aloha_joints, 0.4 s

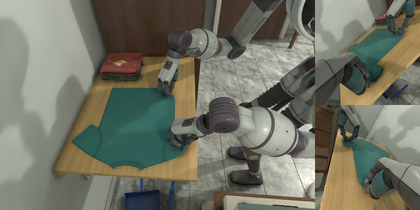R joints 39 14 -37 119 30 -84 -11, 537 83 798, 0 0 -100, 52 85 0, 0, tips 23 55 148, 30 69 151, 6 72 152. L joints 5 13 25 136 33 -85 -15, 444 367 799, 1 1 -100, -99 16 -1, 0, tips 23 -52 149, 30 -71 152, 6 -72 151. Torso joints 464. Base. Camera 423 820 1491, 16 -67 -72, -98 -16 -7
[0.093, 0.232, 0.435, 2.372, 0.580, -1.479, -0.266, 0.00, 0.023, -0.052, 0.149, 0.030, -0.071, 0.152, 0.006, -0.072, 0.151, 0.687, 0.239, -0.637, 2.077, 0.531, -1.474, -0.184, 0.00, 0.023, 0.055, 0.148, 0.030, 0.069, 0.151, 0.006, 0.072, 0.152, 0.464, 0.000, 0.000, 0.000]

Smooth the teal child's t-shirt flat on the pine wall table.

[0.103, 0.234, 0.426, 2.362, 0.572, -1.479, -0.264, 0.00, 0.024, -0.066, 0.144, 0.029, -0.059, 0.149, 0.006, -0.067, 0.152, 0.691, 0.232, -0.642, 2.063, 0.527, -1.469, -0.185, 0.00, 0.024, 0.064, 0.146, 0.029, 0.059, 0.150, 0.006, 0.067, 0.152, 0.464, 0.000, 0.000, 0.000]
